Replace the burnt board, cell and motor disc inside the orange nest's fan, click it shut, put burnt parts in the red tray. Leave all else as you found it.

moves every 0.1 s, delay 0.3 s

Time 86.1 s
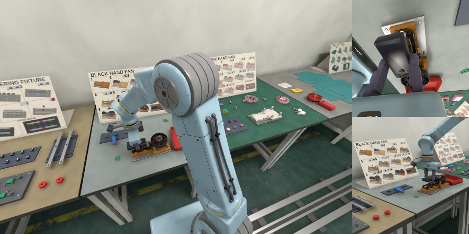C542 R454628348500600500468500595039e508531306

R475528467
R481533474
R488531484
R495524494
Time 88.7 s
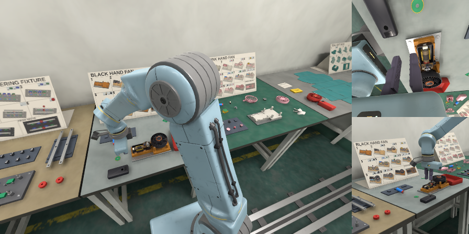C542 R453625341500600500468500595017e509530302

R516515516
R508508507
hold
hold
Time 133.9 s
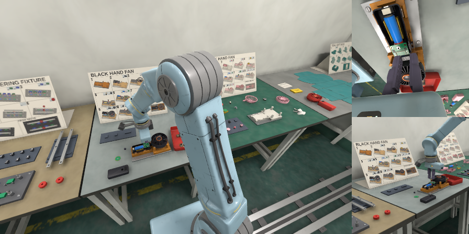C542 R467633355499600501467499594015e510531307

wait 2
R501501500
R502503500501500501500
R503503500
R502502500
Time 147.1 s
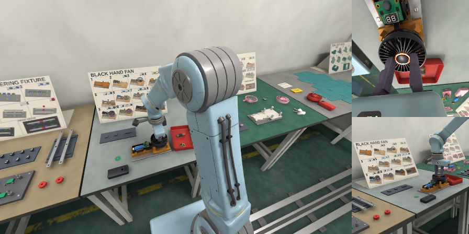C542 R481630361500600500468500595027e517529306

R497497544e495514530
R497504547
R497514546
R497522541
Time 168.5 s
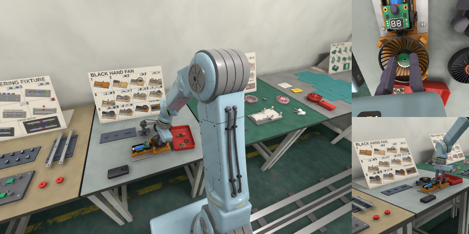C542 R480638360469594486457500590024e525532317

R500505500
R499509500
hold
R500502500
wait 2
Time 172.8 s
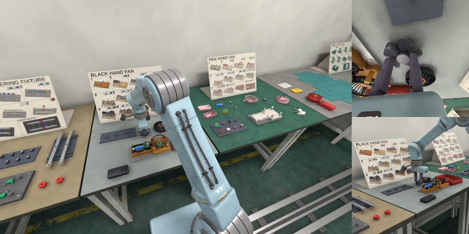C542 R458641382500600500468501595025e497546326

R500500500500500500494
hold
hold
R501490499
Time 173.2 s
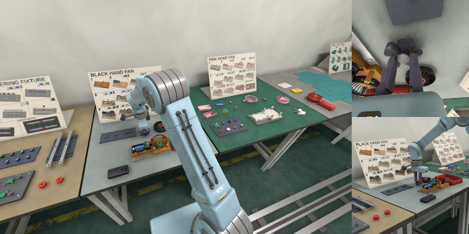C542 R458641382500600500468501595023e498546326

R503480497
R510470490
R518467483
R527469475
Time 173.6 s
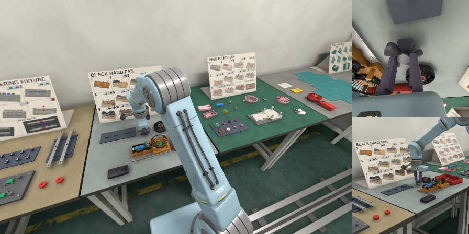C542 R458637382500600500468500595023e499544324

R533477470
R536488466
R536498467
R528509474
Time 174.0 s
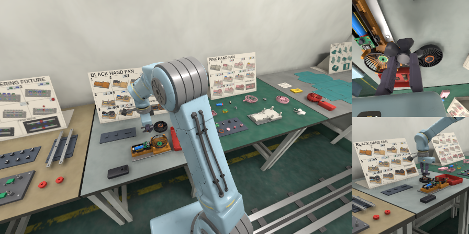C542 R469625372500600500467500595023e509534313

R517517484
R508520492
R503518497
R500511500
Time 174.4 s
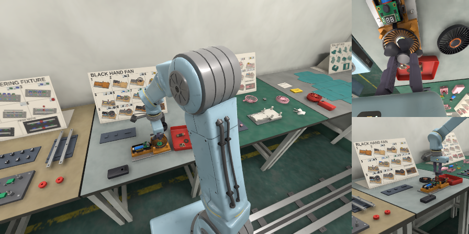C542 R481627361500600500467500595023e516529305

hold
hold
hold
hold
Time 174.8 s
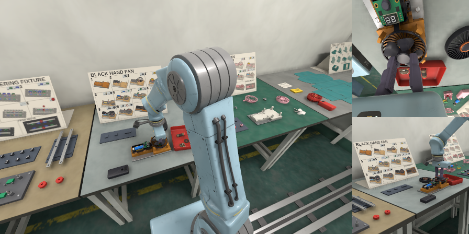C542 R482632361500600500468500595023e515530307

R500505500
R500510500
R500508500
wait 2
R500501500500500500510
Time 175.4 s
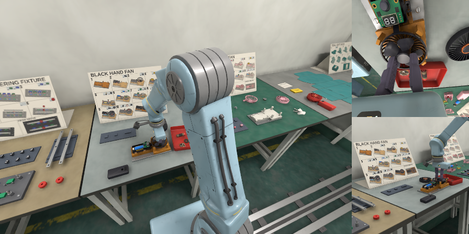C542 R482635361500600499468501595023e514530308

R500501500500500500508
hold
hold
hold
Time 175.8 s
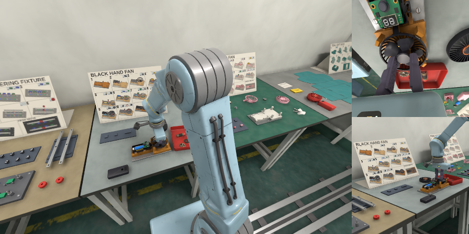C542 R482635361500600500467501595027e514530308

hold
R499492504
R498486510500500500504
R498487524e502504512
R498493539
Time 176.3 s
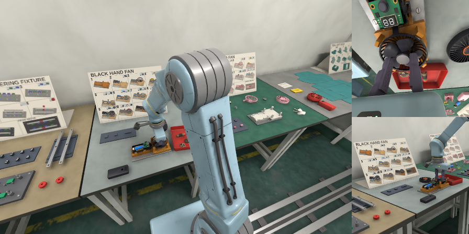C542 R482635361500600499468501595032e514530308

R497500549
R496506551
R496513550
R497518546
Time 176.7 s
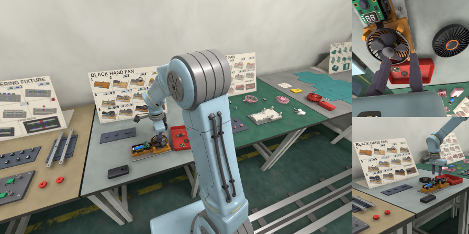C542 R480630373500600499468501595036e513534316

R498519532
R499517517
R499510507
hold
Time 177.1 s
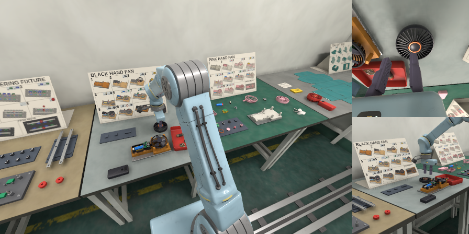C542 R479636393500600499468501595036e508545331

hold
hold
hold
R501504498
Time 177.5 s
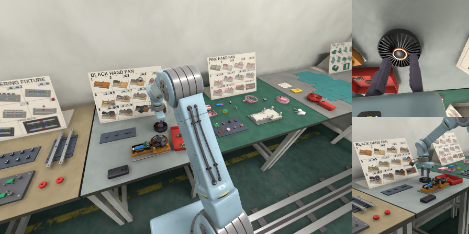C542 R478640397500600499468501595036e507547333

R501508497
R501509497
R500507499
R500504499
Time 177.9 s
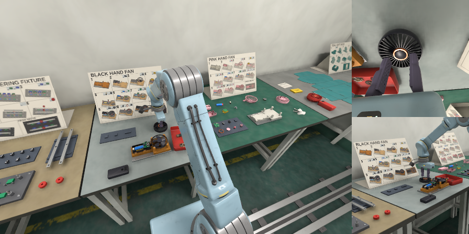C542 R479642396500600500468501595036e507547333

R501501498
R501500498
hold
R500500500500499500483
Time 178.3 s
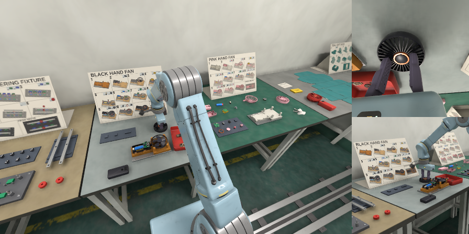C542 R479643395500600499468501595036e507547333

R500500500
hold
hold
hold
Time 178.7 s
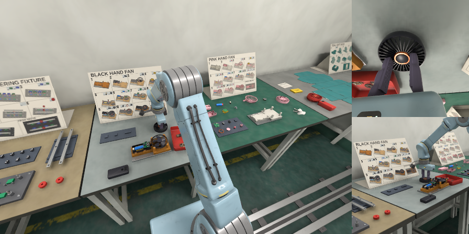C542 R479643395500600500467500594028e507547333

hold
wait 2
R500491499
R500480497
R501469488
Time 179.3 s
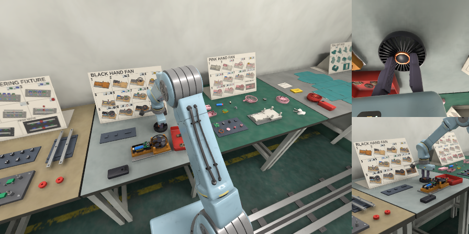C542 R479643395500600499467501594027e507547333

R501465478
R502467466
R503474459
R503483454
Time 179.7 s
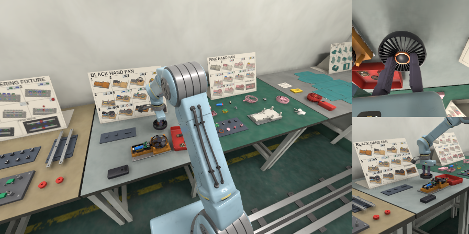C542 R479632390500600500467500594027e510540326

R503491452
R503501456
R502510466
R501516480
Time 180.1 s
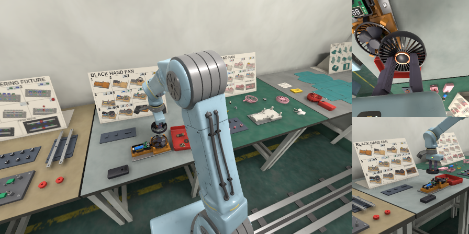C542 R481624371500600500467500594027e515531310

R500516492
R500511499
hold
hold
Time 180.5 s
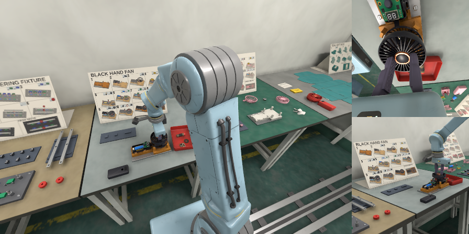C542 R481629361500600500467500594027e516529306

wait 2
R500503500
R500506500
R500505500
hold
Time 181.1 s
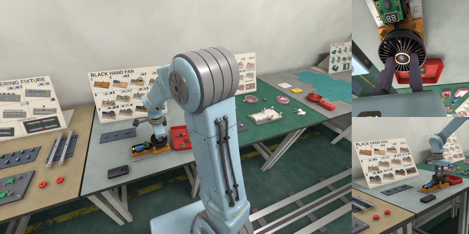C542 R481631361500600500467500594027e515529306

hold
R500503500
R500506500
R500508501
R500510501
R500511500
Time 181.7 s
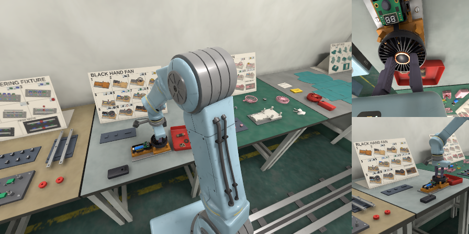C542 R481632361500600499467501594027e515530307

hold
hold
R500504500
R500498500
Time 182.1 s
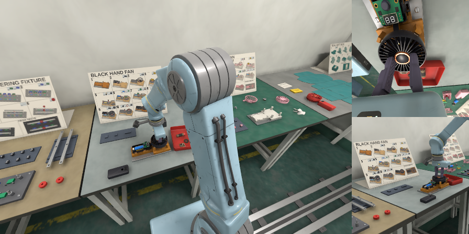C542 R481632361500600499467501594027e514530308

R500497500
hold
hold
R500500500
hold
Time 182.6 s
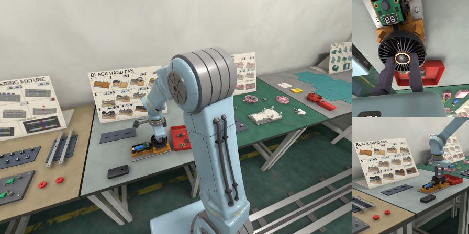C542 R481632361500600500467500594027e515530307

hold
hold
R500500500500500500510
R500500500500500500508
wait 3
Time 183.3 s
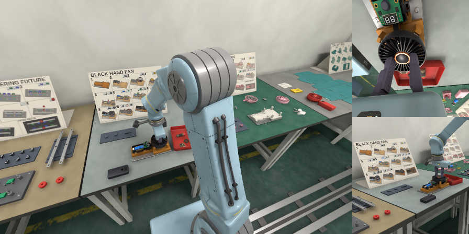C542 R481632361500600500467500594036e515530307

hold
R498493499
R494487497500500500513
R483487489
R472492480
R465498473
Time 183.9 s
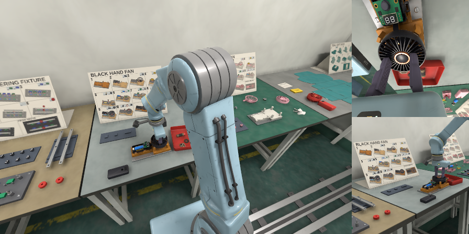C542 R481630361500600500467500594036e515529305

R461503470
R459507468
R459508469
R460510469
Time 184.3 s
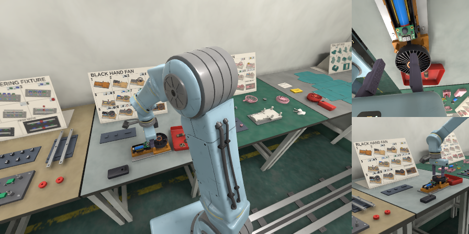C542 R468627352500600500467500594048e511529301

R461514470500500501500
R464517472
R468519475
R477519482
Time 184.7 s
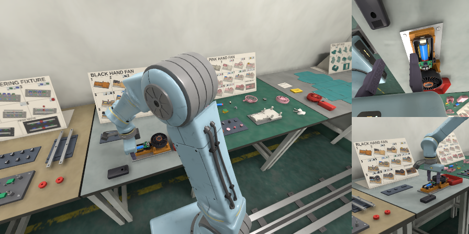C542 R451632338500600500467500594048e502531299

R488517491
R496510497
hold
hold
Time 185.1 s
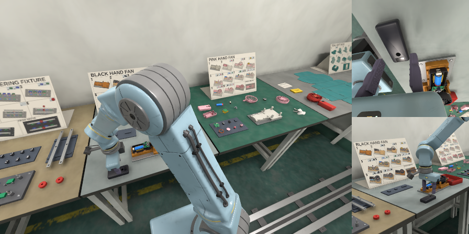C542 R439640328500600500467500594048e493535299

R500500500
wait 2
R500506499501501500500
R500512497
R500513498
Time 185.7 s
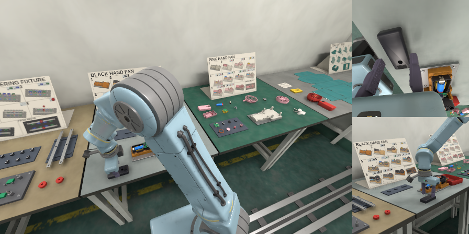C542 R439641328500600500467500594048e493536299

R501511500
R501506499
R501502498
hold
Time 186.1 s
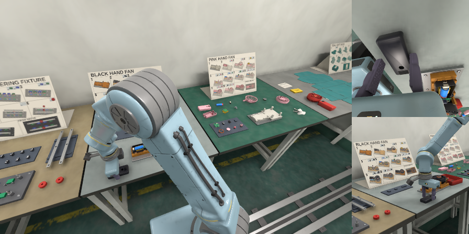C542 R439646327500600501468499595048e490537299

hold
R500500500500500500482
hold
hold
